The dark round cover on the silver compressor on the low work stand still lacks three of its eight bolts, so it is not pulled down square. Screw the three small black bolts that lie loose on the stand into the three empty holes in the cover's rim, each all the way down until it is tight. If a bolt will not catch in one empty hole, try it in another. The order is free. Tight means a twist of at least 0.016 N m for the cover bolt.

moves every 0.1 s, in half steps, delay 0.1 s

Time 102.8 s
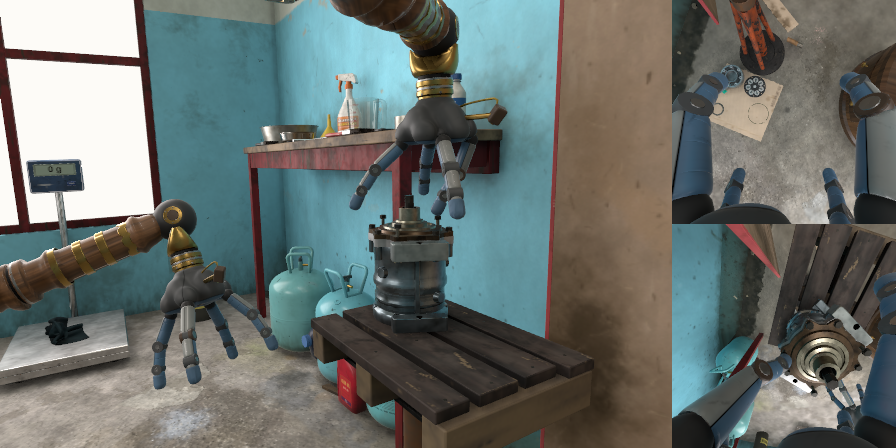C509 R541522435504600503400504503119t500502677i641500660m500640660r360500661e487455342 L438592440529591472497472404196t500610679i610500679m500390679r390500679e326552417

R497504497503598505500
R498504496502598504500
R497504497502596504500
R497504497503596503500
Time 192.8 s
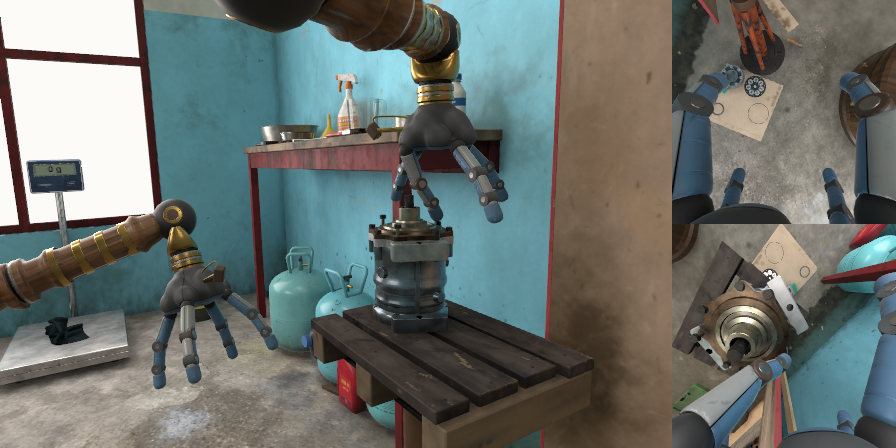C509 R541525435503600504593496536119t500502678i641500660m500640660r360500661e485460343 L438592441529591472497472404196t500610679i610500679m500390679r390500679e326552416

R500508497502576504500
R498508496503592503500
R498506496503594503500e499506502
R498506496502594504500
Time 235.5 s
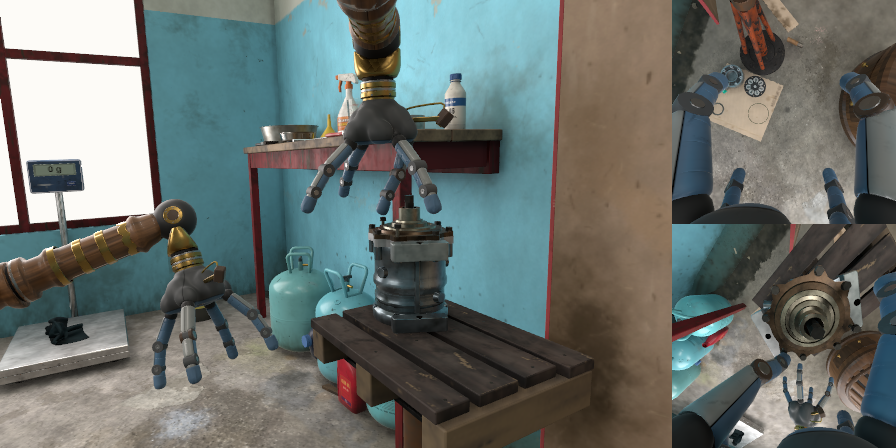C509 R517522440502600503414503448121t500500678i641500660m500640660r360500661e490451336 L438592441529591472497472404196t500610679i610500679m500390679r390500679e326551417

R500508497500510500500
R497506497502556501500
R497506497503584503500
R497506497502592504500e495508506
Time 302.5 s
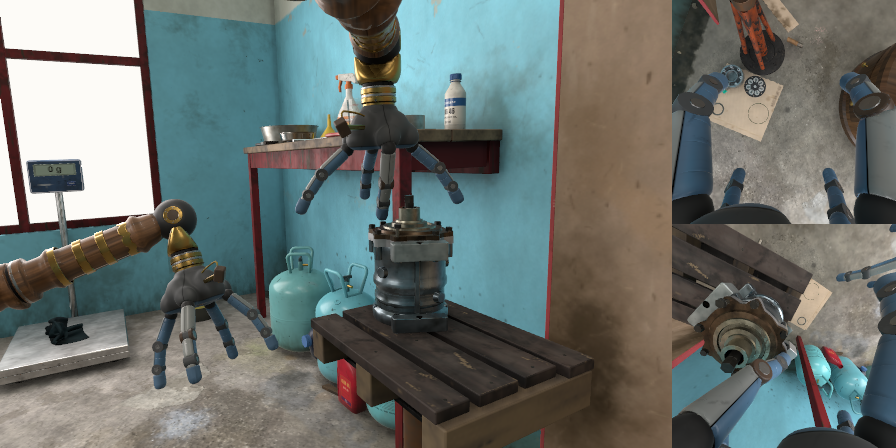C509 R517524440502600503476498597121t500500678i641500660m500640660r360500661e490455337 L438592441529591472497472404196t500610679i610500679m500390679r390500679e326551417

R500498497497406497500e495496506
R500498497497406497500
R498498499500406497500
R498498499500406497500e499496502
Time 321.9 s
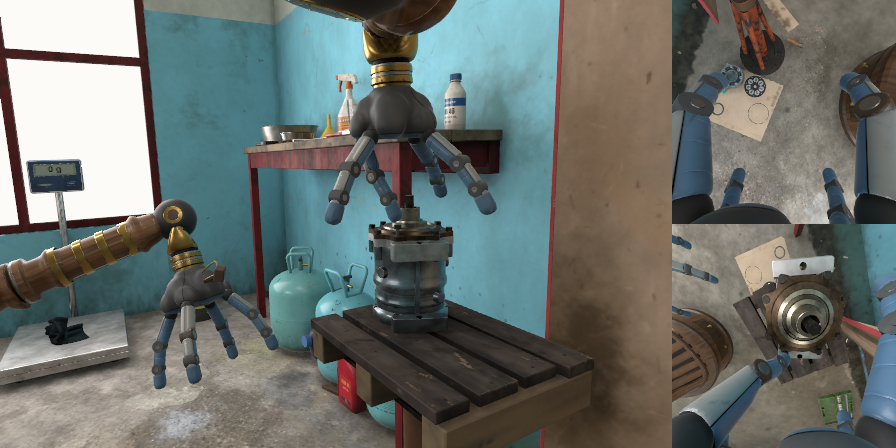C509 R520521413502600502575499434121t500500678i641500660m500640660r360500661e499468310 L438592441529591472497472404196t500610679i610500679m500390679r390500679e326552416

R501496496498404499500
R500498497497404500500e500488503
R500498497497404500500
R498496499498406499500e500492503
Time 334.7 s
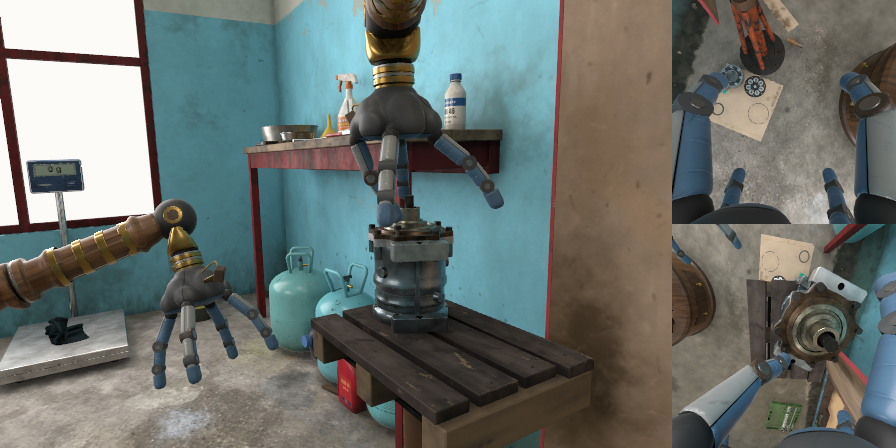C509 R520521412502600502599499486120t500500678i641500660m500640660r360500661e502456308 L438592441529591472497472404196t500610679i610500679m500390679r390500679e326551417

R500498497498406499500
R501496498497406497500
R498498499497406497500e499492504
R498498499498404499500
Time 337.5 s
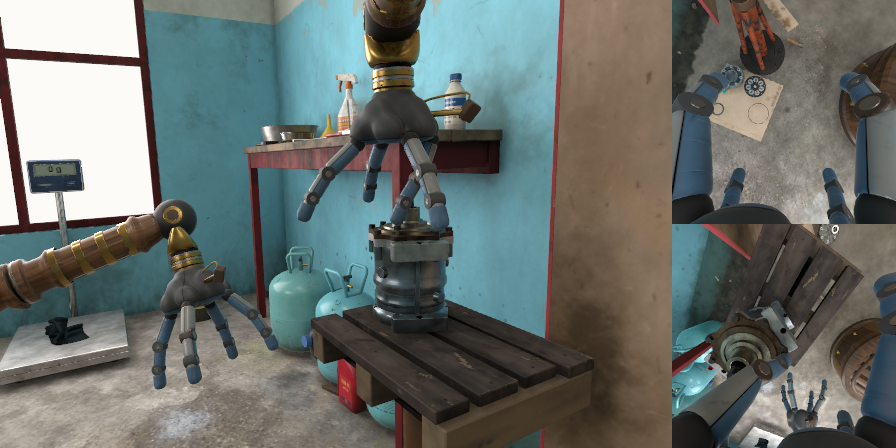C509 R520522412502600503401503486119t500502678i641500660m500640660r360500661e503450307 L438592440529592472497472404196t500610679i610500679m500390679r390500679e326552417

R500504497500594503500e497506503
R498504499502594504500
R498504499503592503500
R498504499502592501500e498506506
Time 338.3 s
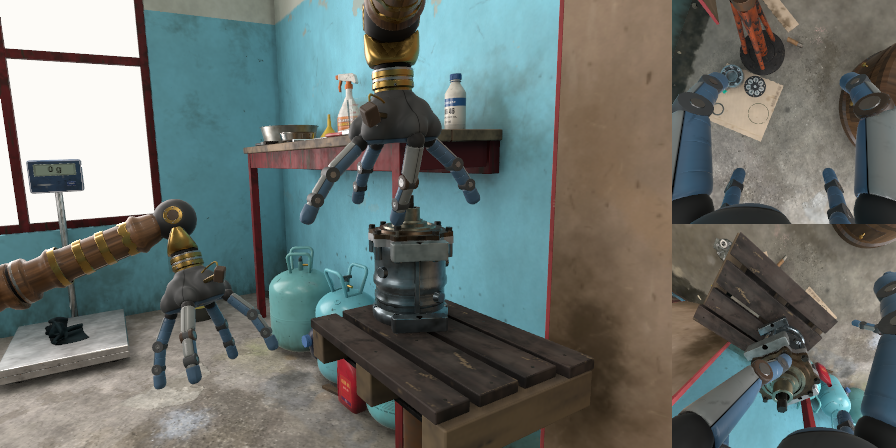C509 R520522412503600502463499593118t500502677i641500660m500640660r360500661e502453308 L438592441529591472497472404196t500610679i610500679m500390679r390500679e326552417

R498502499502596501500
R498502499503598503500e499508504
R498504499503598503500
R498504499503596503500
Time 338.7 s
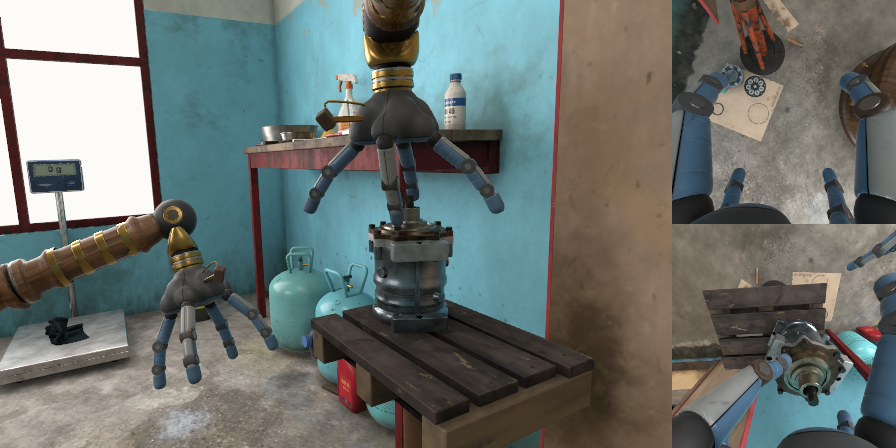C509 R520523412503600502543497590118t500502677i641500660m500640660r360500661e502453308 L438592441529592472497472404196t500610679i610500679m500390679r390500679e326552417

R498504499503596503500e498514506
R498504499502596501500
R498504499502594501500e499496504
R500504497503592503500
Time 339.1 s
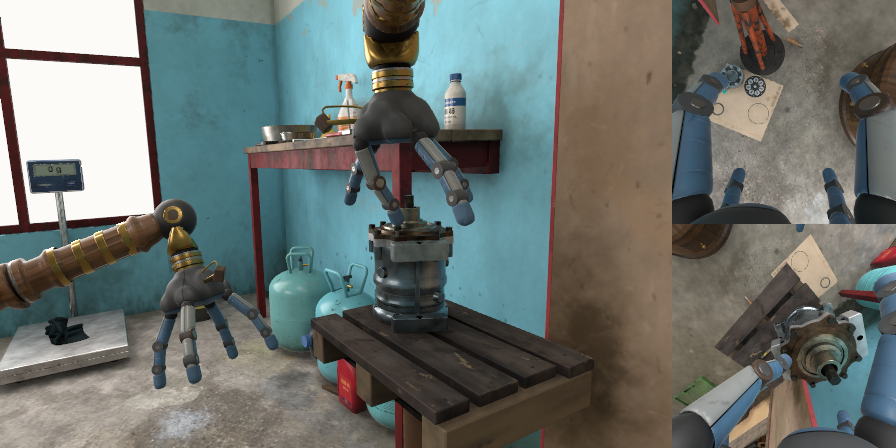C509 R520523412502600501592497539118t500503677i641500660m500640660r360500661e502455308 L438592441529591472497472404196t500610679i610500679m500390679r390500679e326551417

R500502497503592503500e500502500
R497502497503592503500
R498502499502594501500
R497502497502596504500e498510506
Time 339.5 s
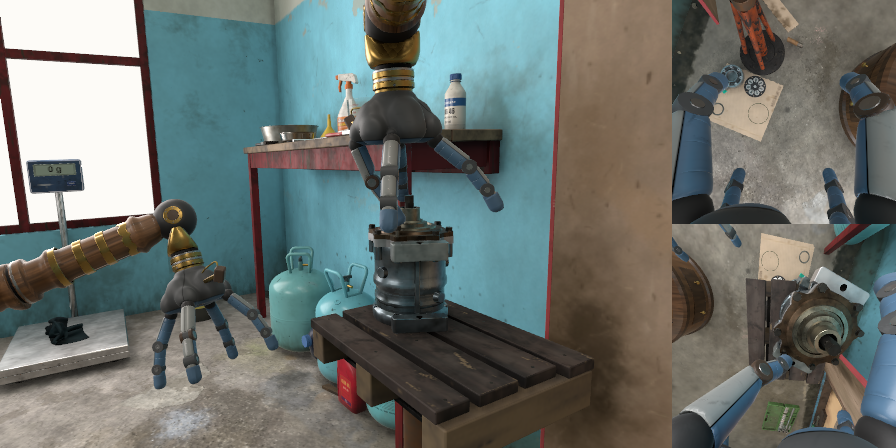C509 R520523412502600502596499471117t500503677i641500660m500640660r360500661e502455308 L438592441529591472497472404196t500610679i610500679m500390679r390500679e326552417

R497502497503598503500
R500502497502578501500
R498502499502540501500
hold
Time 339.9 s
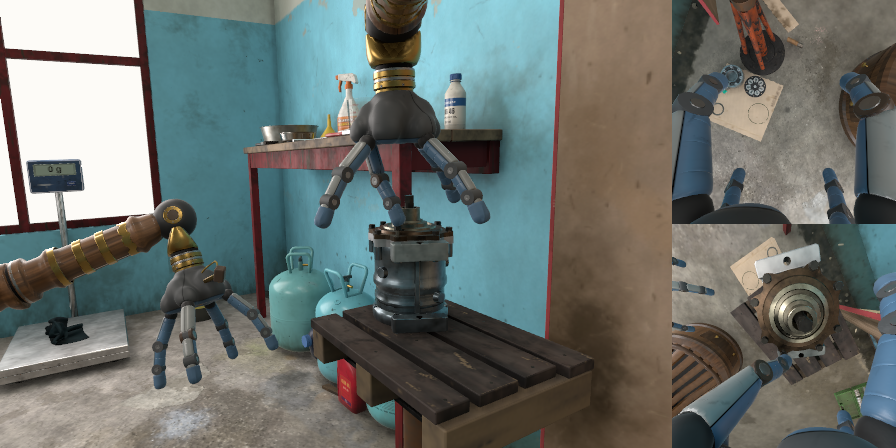C509 R520523412502600502561501420118t500503677i641500660m500640660r360500661e502457308 L438592440529591472497472404196t500610679i610500679m500390679r390500679e326552417

hold
R498496499
R498490499500494500500
R498490499498460499500e499490507
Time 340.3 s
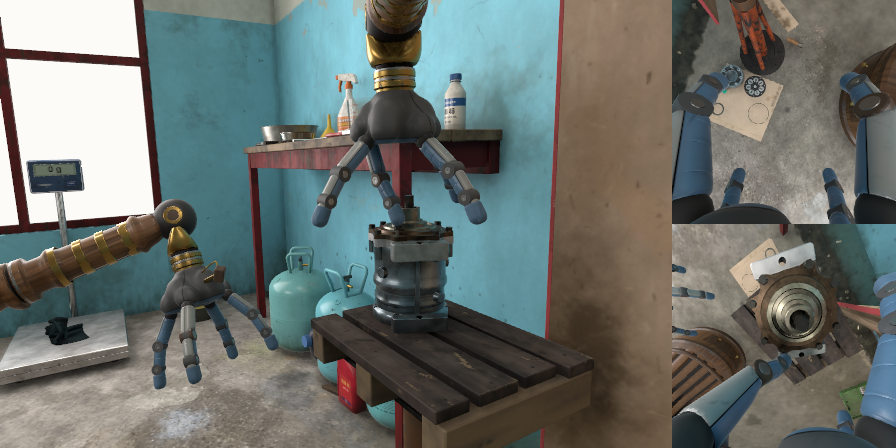C509 R520522412501600502560501420120t500501678i641500660m500640660r360500661e502458308 L438592441529592472497472404196t500610679i610500679m500390679r390500679e326552417

R497492497498422499500e500486506
R497496497498406499500e500488503
R498498499500406497500
R500498500500406497500e500492503
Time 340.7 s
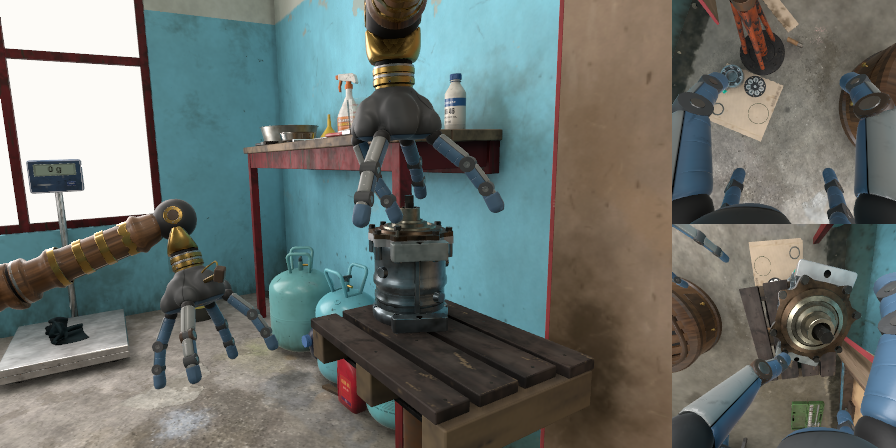C509 R520521412501600502590499457120t500500678i641500660m500640660r360500661e502455308 L438592441529591472497472404196t500610679i610500679m500390679r390500679e326552417

R500498497497404497500
R500498497497404497500
R498498499498406499500e499494504
R498498499498406499500
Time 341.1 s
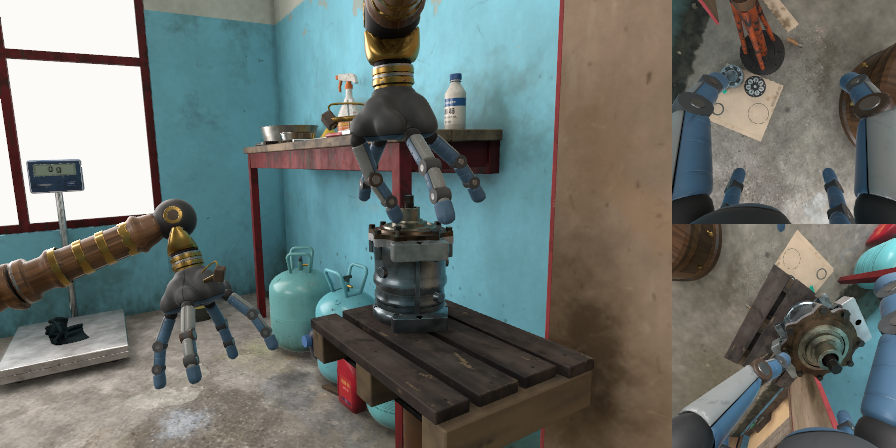C509 R520521412502600501593498537120t500500678i641500660m500640660r360500661e502454308 L438592441529591472497472404196t500610679i610500679m500390679r390500679e326552417

R500498497500404497500e500494503
R498500499498404499500
R498498499497406497500e499494502
R498498499498406496500
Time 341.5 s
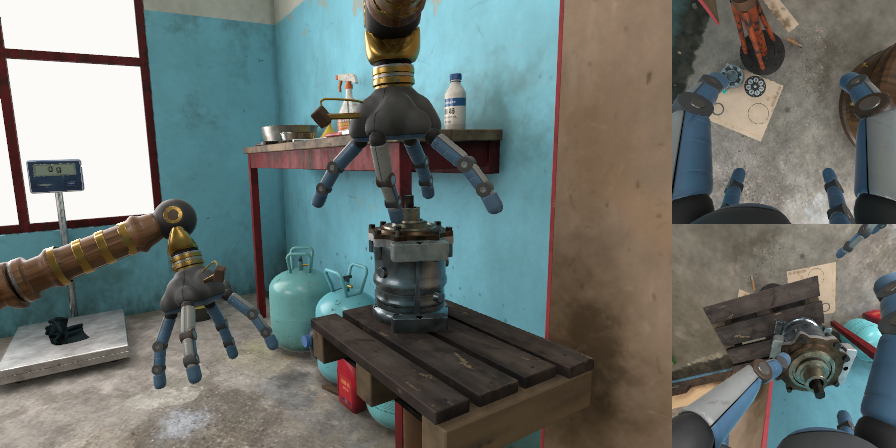C509 R520521412502600502552498585120t500500678i641500660m500640660r360500661e502452308 L438592441529591472497472404196t500610679i610500679m500390679r390500679e326551417

R500496497500406497500e502492501
R500498497498406499500 Le502496501
R500498497497406497500
R498498499497406497500
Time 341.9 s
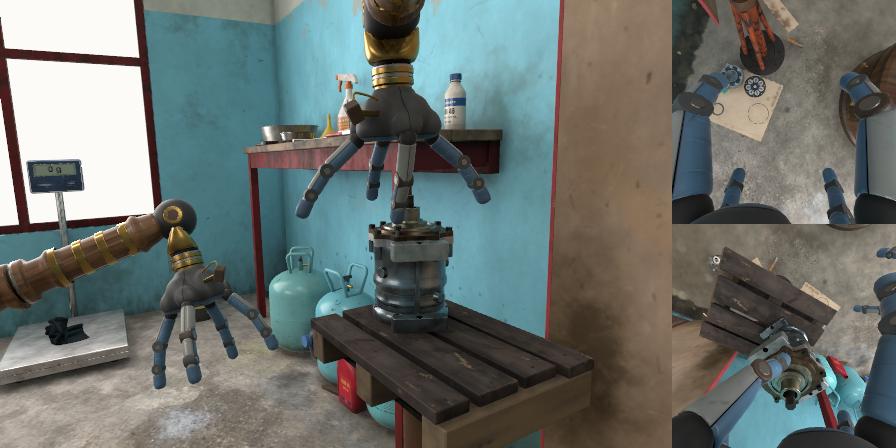C509 R520521412502600502473499596121t500500678i641500660m500640660r360500661e503450307 L438592440529591472497472404196t500610679i610500679m500390679r390500679e326552417

R498500499498406499500
R500498500498408499500e499496502
R500498497500410497500
R498498499500410497500
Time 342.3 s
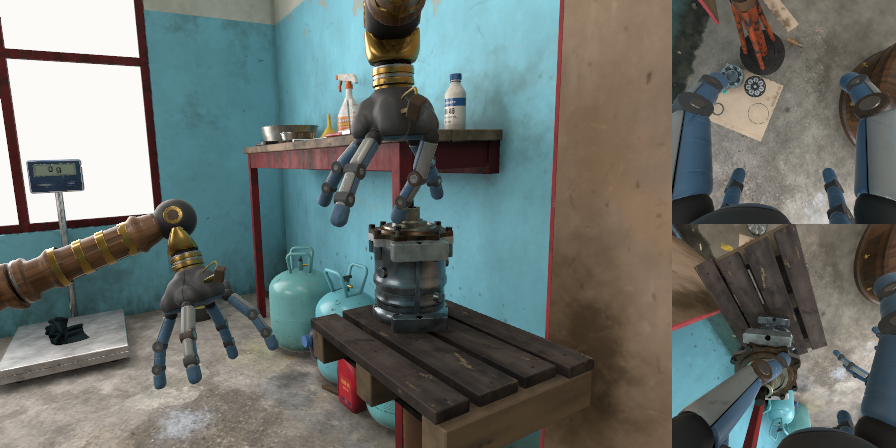C509 R520521412502600502416501555121t500500678i641500660m500640660r360500661e503449308 L438592441529592472497472404196t500610679i610500679m500390679r390500679e326551417

R498498499498410499500e499498502
R500498497497408497500
R500498497498408496500e499496507
R498498499500410497500
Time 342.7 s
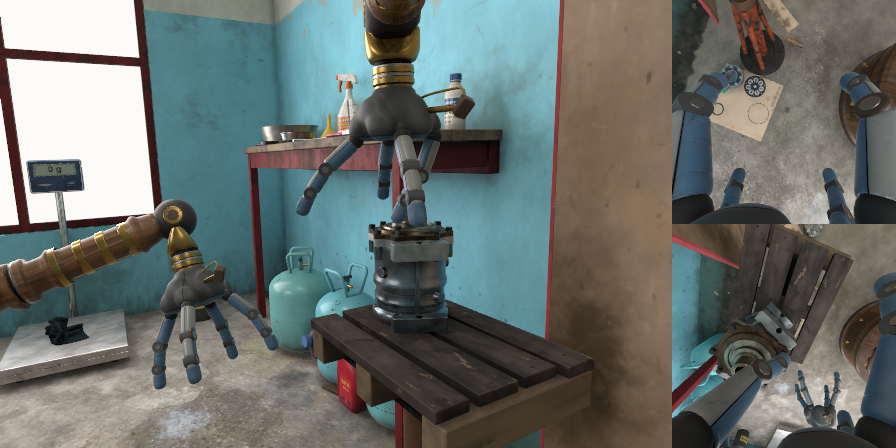C509 R520521412502600502400502496121t500500678i641500660m500640660r360500661e503449308 L438592441529592472497472404196t500610679i610500679m500390679r390500679e326552417

R498498499498410499500e499498502
R500502497498420499500
R500506497498456499500
R498510499500500500500
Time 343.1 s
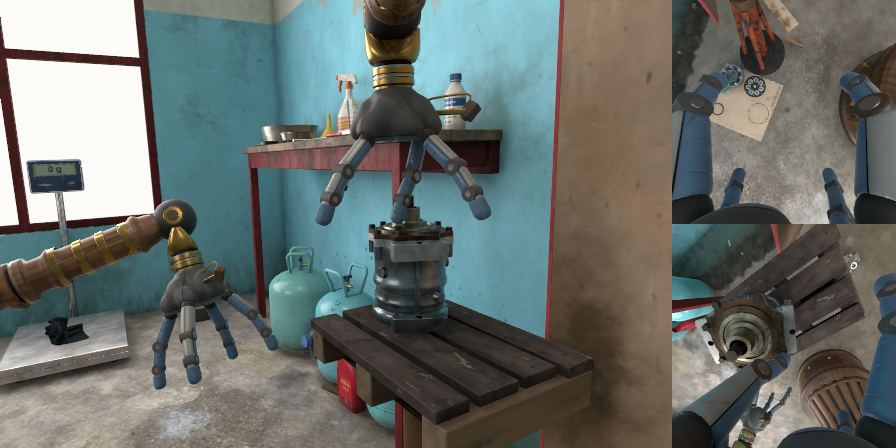C509 R520522412502600502427503432121t500500678i641500660m500640660r360500661e503448307 L438592441529591472497472404196t500610679i610500679m500390679r390500679e326552417

R498508499502546501500e498506499
R497506497502580501500e499504502
R497504497502592501500
R498504499503594503500e499512504
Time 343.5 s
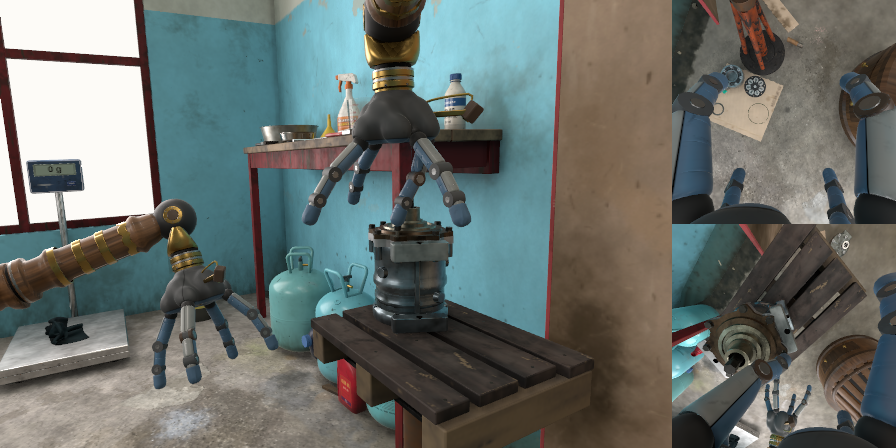C509 R520522412502600502410503457119t500501678i641500660m500640660r360500661e503449307 L438592440529591472497472404196t500610679i610500679m500390679r390500679e326551417

R498504499503594503500
R497504497502594501500e498510506
R497504497502594501500e499506504 Le503500503
R498504499503592503500
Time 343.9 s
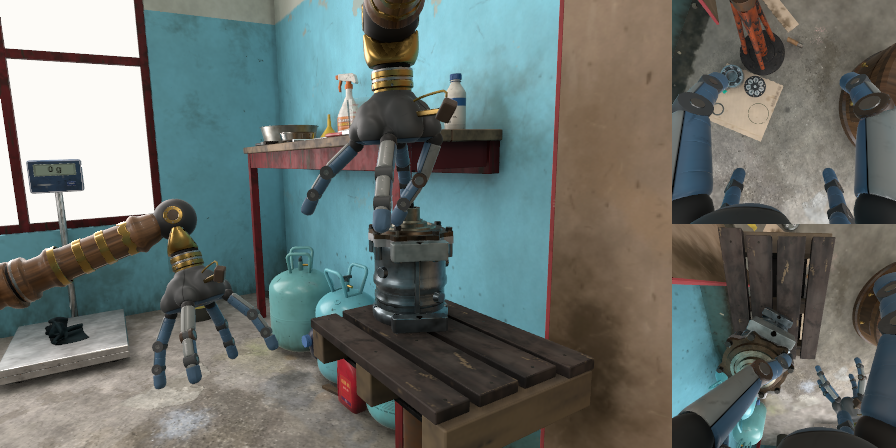C509 R520523412503600502406502535119t500502678i641500660m500640660r360500661e503450307 L438592441529591472497472404196t500610679i610500679m500390679r390500679e326551417

R498504499502592504500e498510506
R498504499502594504500
R498504499503596503500e499508502
R498504499503596503500
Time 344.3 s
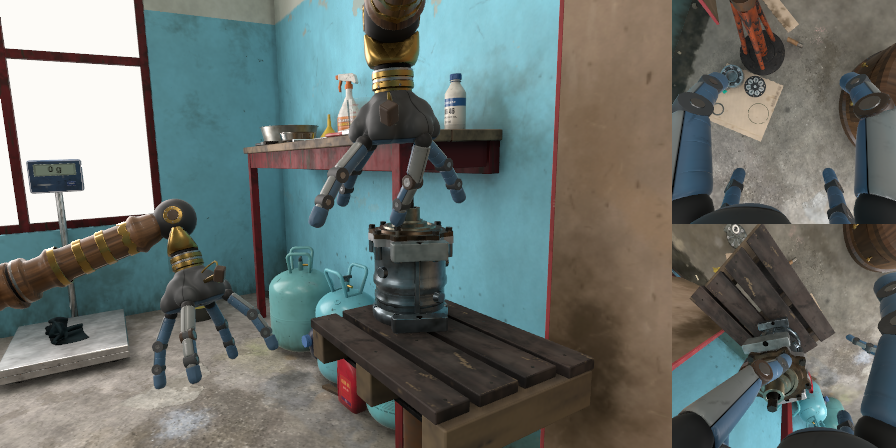C509 R520523412503600502451500587118t500502677i641500660m500640660r360500661e502451308 L438592440529591472497472404196t500610679i610500679m500390679r390500679e326551417

R498504499502596501500e498508506
R498504499502596501500
R498504499503596503500e499508504
R498504499503598503500
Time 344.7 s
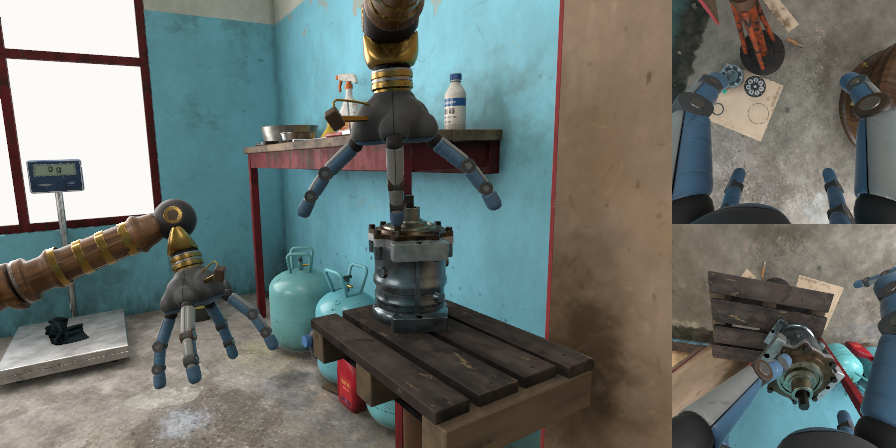C509 R520523412503600502522498598118t500502677i641500660m500640660r360500661e502452308 L438592441529591472497472404196t500610679i610500679m500390679r390500679e326552417

R500504497503598503500
R500504497503596503500e499510502
R498504499502596501500
R498504499502598501500
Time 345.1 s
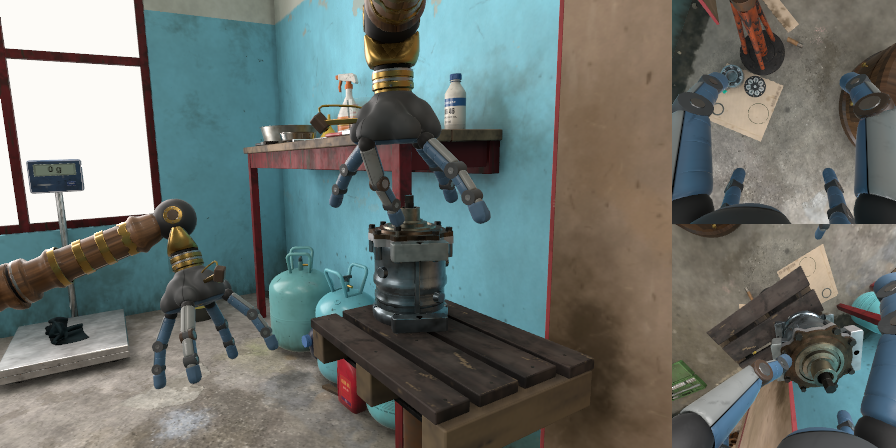C509 R520523412502600502581497558118t500503677i641500660m500640660r360500661e502454308 L438592441529591472497472404196t500610679i610500679m500390679r390500679e326552417

R498504499503598503500e497516503
R500504497503596503500
R500502497503596503500e499510502
R498502499503596503500
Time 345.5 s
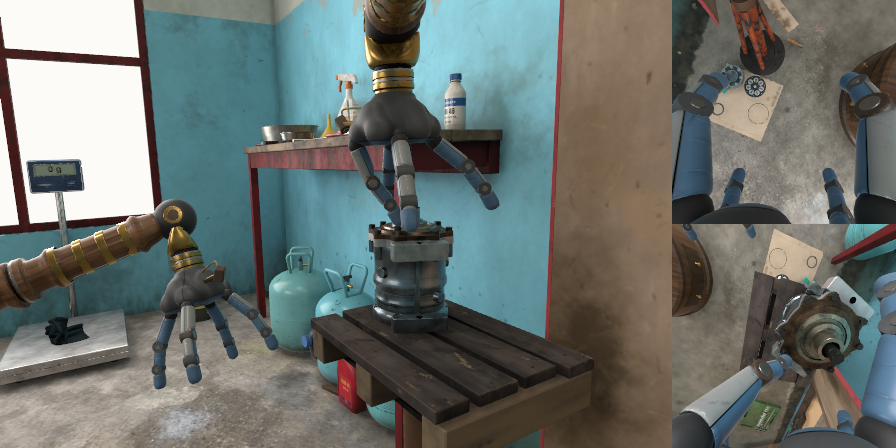C509 R520523412502600502599498488117t500503677i641500660m500640660r360500661e502456308 L438592441529591472497472404196t500610679i610500679m500390679r390500679e326551417

R498502499502596501500e497510503
R497504497503598503500
R497504497503580503500
R497502497502540501500e496520507
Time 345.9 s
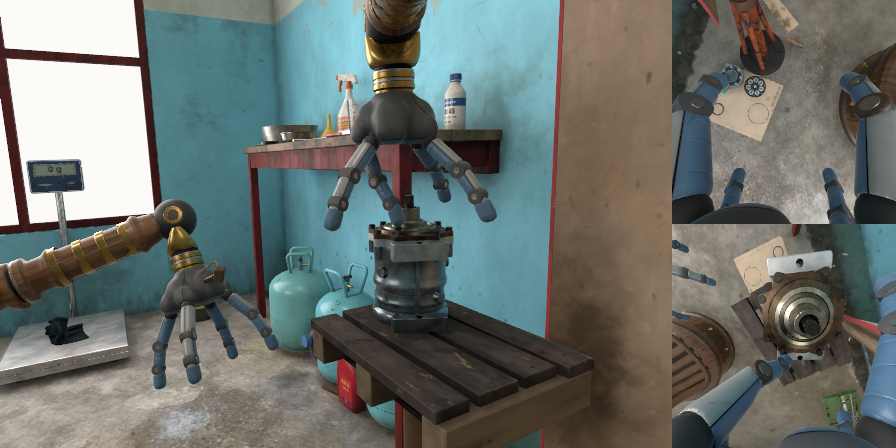C509 R520523412502600502567501426117t500503677i641500660m500640660r360500661e502458308 L438592440529591472497472404196t500610679i610500679m500390679r390500679e326552417

hold
hold
R498502499500500500500
R498500499
R498492499
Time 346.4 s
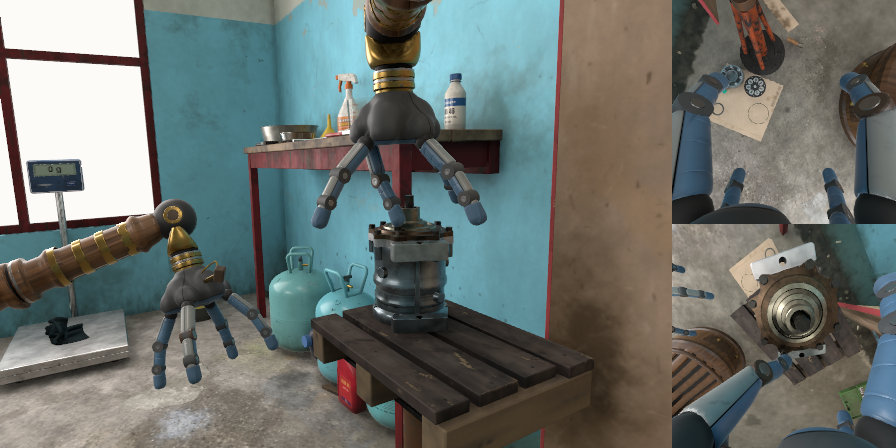C509 R520523412502600502559501420118t500503677i641500660m500640660r360500661e501460308 L438592441529591472497472404196t500610679i610500679m500390679r390500679e326552417

R498488499500482500500e500488506
R498492499498444499500e502478504
R498496499498416499500e500484506
R498498499498406499500
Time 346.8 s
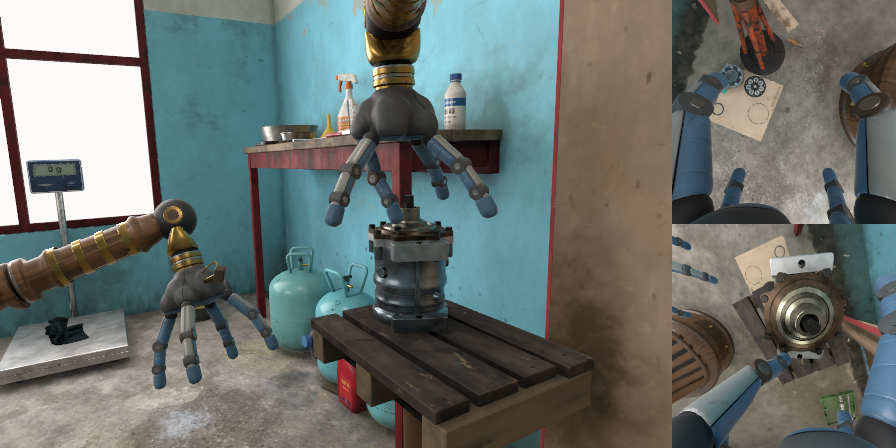C509 R520522412502600502580499439120t500500678i641500660m500640660r360500661e502457308 L438592441529592472497472404196t500610679i610500679m500390679r390500679e326551417

R498498499498404499500e500488503
R498500499498404499500
R500496497500406497500
R498498499500406497500e500492503
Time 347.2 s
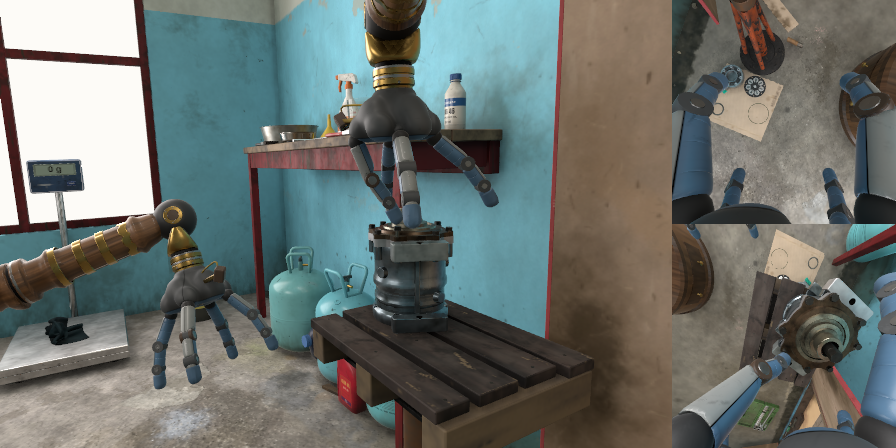C509 R520522412502600502600498509121t500500678i641500660m500640660r360500661e502455308 L438592441529591472497472404196t500610679i610500679m500390679r390500679e326552417

R500498497497404497500
R500498497497404497500
R498500499498406499500e500492503
R498498499498406499500
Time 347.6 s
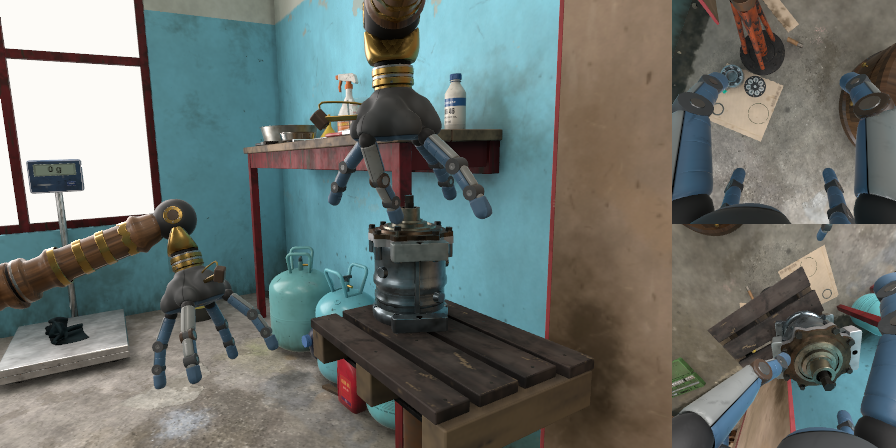C509 R520522412502600502568497573121t500500678i641500660m500640660r360500661e502454308 L438592441529591472497472404196t500610679i610500679m500390679r390500679e326551417

R500496497497406497500
R498498499498406499500e499494502
R498500499498406499500
R500498497500404497500
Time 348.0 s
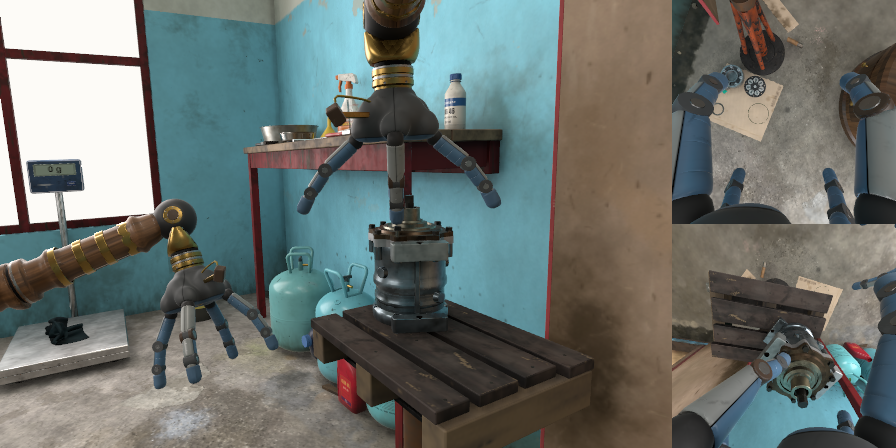C509 R520522412502600502502498600121t500500678i641500660m500640660r360500661e502451308 L438592441529591472497472404196t500610679i610500679m500390679r390500679e326552417

R498500499500404497500e500500500
R500498497497406497500
R500496497497408497500e499492502
R498498499500410497500
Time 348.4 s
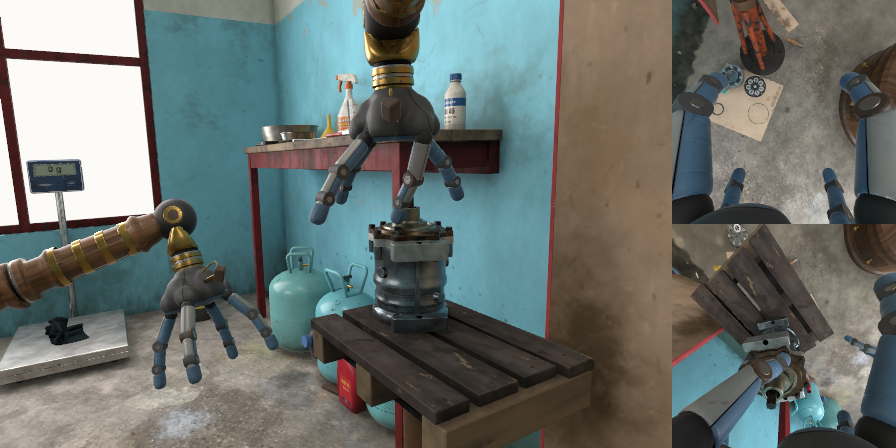C509 R520522412502600502442500581121t500500678i641500660m500640660r360500661e503451308 L438592441529591472497472404196t500610679i610500679m500390679r390500679e326551417

R498498499500410497500
R500498497497410497500e499496502
R501498498497410497500
R500498500498408499500e499496502
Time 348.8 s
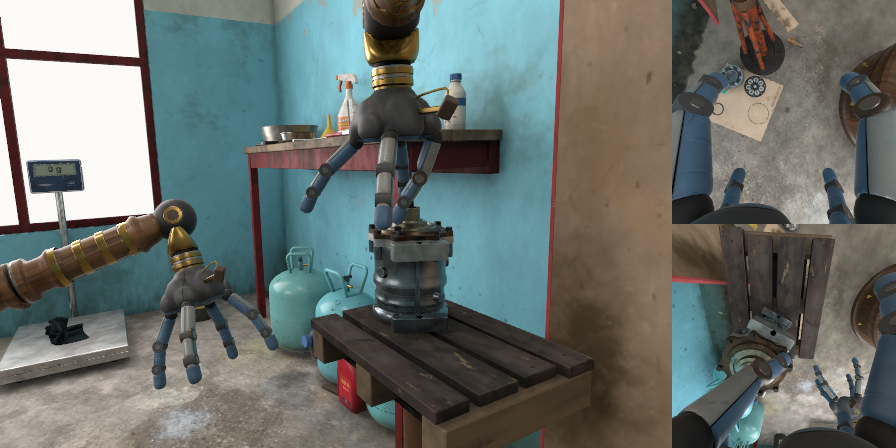C509 R520522412503600502401502516121t500500678i641500660m500640660r360500661e503450307 L438592440529592472497472404196t500610679i610500679m500390679r390500679e326552417

R498498499498408499500
R500498497500410497500e500496500
R498498499500410497500
R500502497498434499500
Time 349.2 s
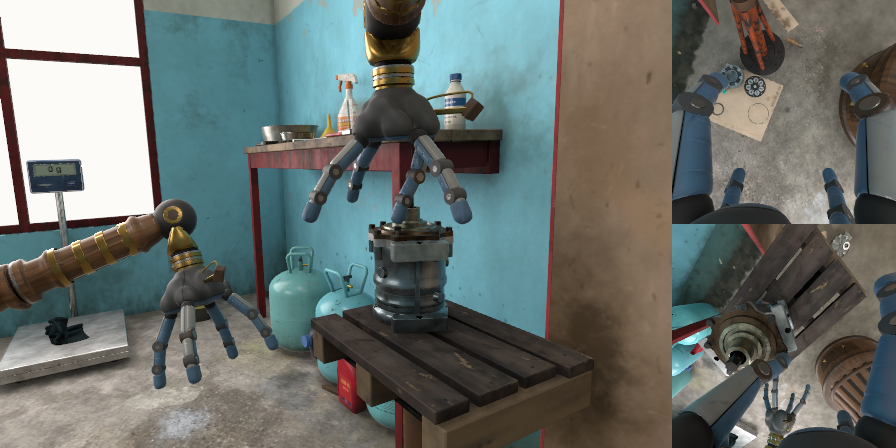C509 R520522412502600502415503448121t500500678i641500660m500640660r360500661e503448307 L438592441529591472497472404196t500610679i610500679m500390679r390500679e326552417

R498512499500472500500
R498512499500518500500
R497506497502562501500e499504504
R498506496502588501500
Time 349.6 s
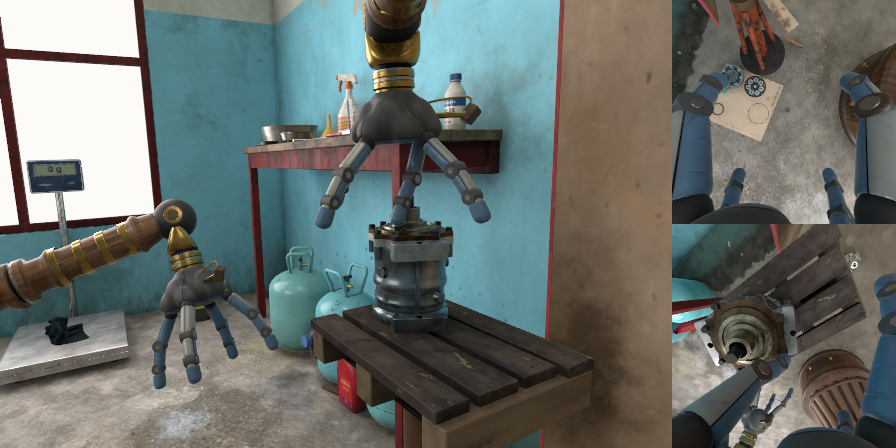C509 R520523413502600502419503441119t500501678i641500660m500640660r360500661e503450308 L438592441529591472497472404196t500610679i610500679m500390679r390500679e326552417

R498506496502594501500e499506502
R497506497502594504500
R497506497502594504500
R497504497502594501500e498510506
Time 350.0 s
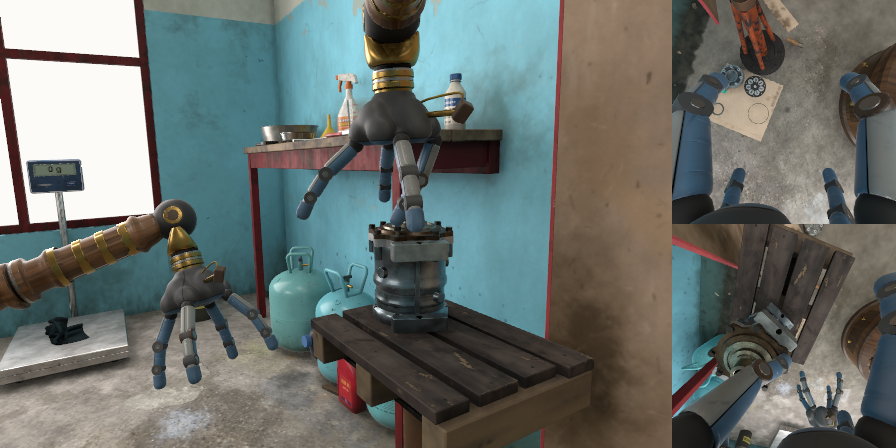C509 R520523412502600503400502507119t500502677i641500660m500640660r360500661e503450307 L438592441529591472497472404196t500610679i610500679m500390679r390500679e326552417

R497504497502594501500e499502504
R497504497503592503500
R500504497503592503500
R498504499502594504500e498506506
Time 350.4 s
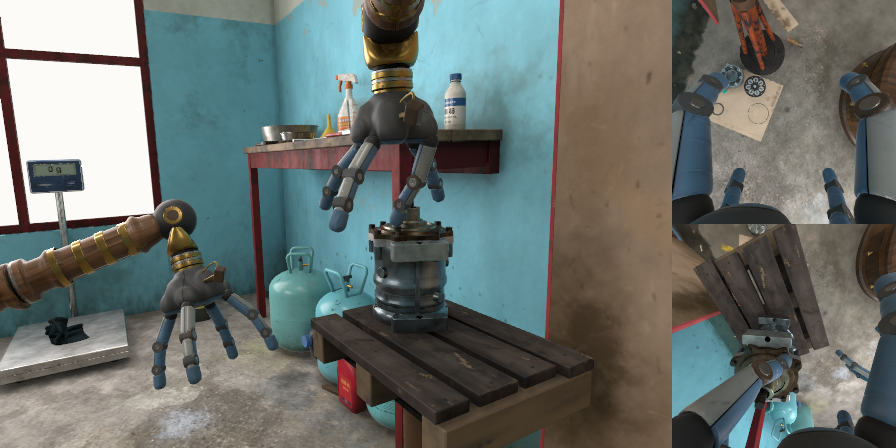C509 R520523412503600502428501570118t500502677i641500660m500640660r360500661e503451307 L438592440529591472497472404196t500610679i610500679m500390679r390500679e326552417

R498504499502596504500
R498504499502598501500
R498504499502598501500e497510503
R498504499503596503500
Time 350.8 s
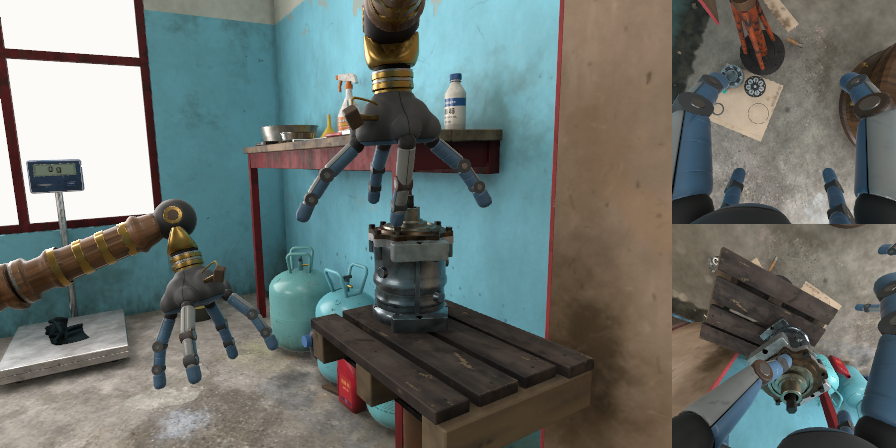C509 R520523412503600502493499600118t500503677i641500660m500640660r360500661e502452308 L438592440529591472497472404196t500610679i610500679m500390679r390500679e326552417

R498504499503596503500e499508502
R498504499502598501500
R498504499502598501500
R500504497503596503500e499512502
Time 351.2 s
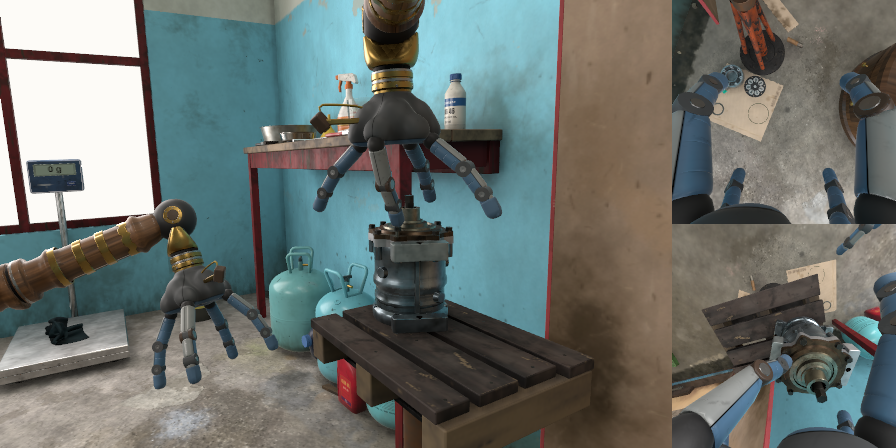C509 R520523412503600501562497579118t500503677i641500660m500640660r360500661e502453308 L438592441529591472497472404196t500610679i610500679m500390679r390500679e326552417

R500504497503596503500
R500504497503594503500
R498504499503590503500e499504504
R498504499502592501500e499492504
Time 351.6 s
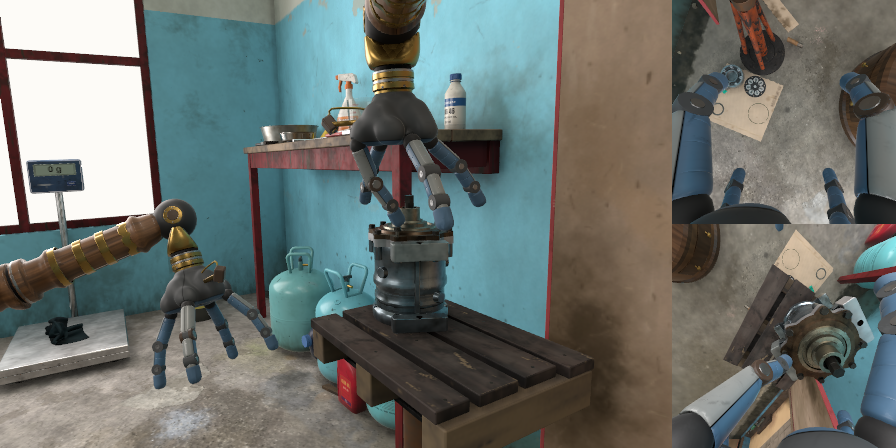C509 R520523412502600502598498519117t500504677i641500660m500640660r360500661e502456308 L438592441529591472497472404196t500610679i610500679m500390679r390500679e326552417

R500502497502594501500
R497502497503596503500e499512502
R497504497503596503500
R500502497503596503500e499510504
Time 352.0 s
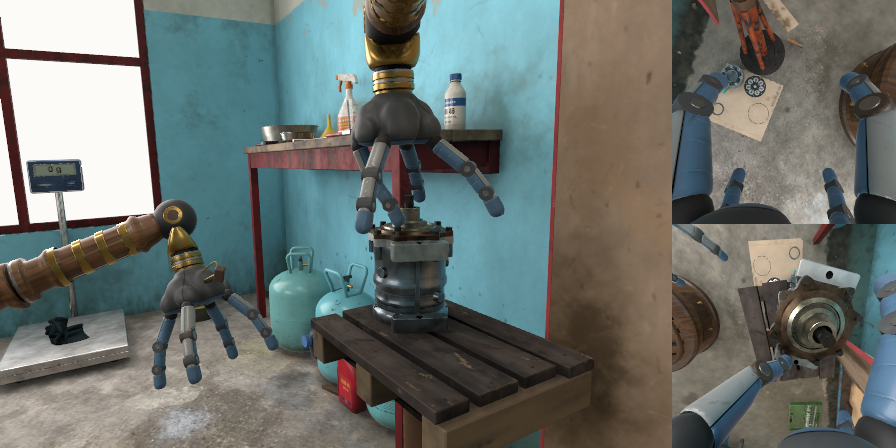C509 R520523412502600502587499450117t500504677i641500660m500640660r360500661e502456308 L438592441529591472497472404196t500610679i610500679m500390679r390500679e326551417

R498502496500572503500
R497504497500532500500
R497504500500508500500
hold
